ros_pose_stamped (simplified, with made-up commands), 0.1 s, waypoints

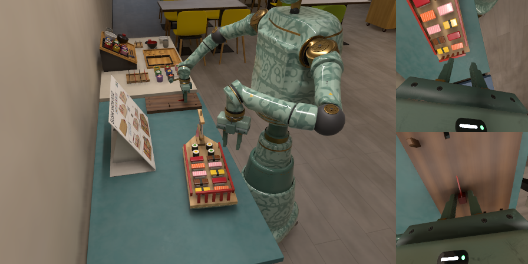R 361 -547 800, -1 -1 -100, -7 -100 1, 27. L 389 300 1058, 0 1 -100, -79 61 0, 39. Base. Camera 754 1094 1713, -23 -79 -57, -96 27 1
right_pose: {position: {x: 0.3612, y: -0.5471, z: 0.7996}, orientation: {x: 0.999, y: -0.033, z: -0.006, w: 0.006}}
right_gripper: {position: 0.0274}
left_pose: {position: {x: 0.3891, y: 0.3000, z: 1.0583}, orientation: {x: -0.441, y: 0.897, z: 0.003, w: 0.001}}
left_gripper: {position: 0.0388}
base: {forward: 0.0000, left: 0.0000, turn_left: 0.000}

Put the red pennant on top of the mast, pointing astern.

right_pose: {position: {x: 0.3607, y: -0.5480, z: 0.7999}, orientation: {x: 0.999, y: -0.033, z: -0.006, w: 0.006}}
left_pose: {position: {x: 0.3887, y: 0.2998, z: 1.0584}, orientation: {x: -0.441, y: 0.897, z: 0.003, w: 0.001}}
base: {forward: 0.0001, left: -0.0003, turn_left: -0.001}
